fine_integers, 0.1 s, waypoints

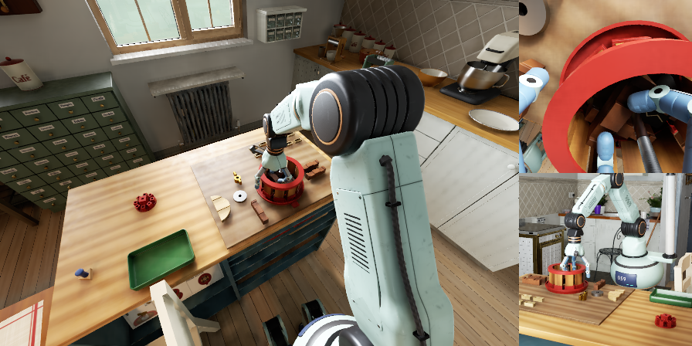R 507 -31 85, 0 1 -100, 19 -98 -1, 74, tips 0 -71 147, 28 16 133, -27 16 133. Base. Camera 50 184 664, 64 -22 -73, -33 -94 0
50714,-3092,8529,-31202,-2997,3,7365,0,-7092,14666,2779,1608,13253,-2733,1557,13274,0,0,0

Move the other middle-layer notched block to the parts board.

50681,-3113,8666,-31253,-3041,43,7419,0,-7022,14669,2643,1511,13359,-2544,1467,13380,27,86,2
